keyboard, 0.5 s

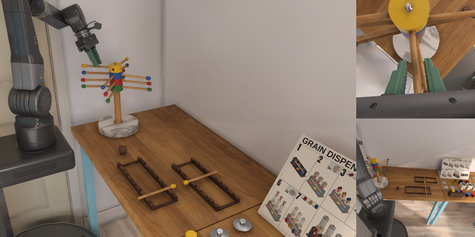R -350 480 1530, 39 92 -9, -22 0 -98, 26. Camera 800, 1 44 90, 100 -2 0

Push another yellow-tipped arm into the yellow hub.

> d33 r27 s85 e17
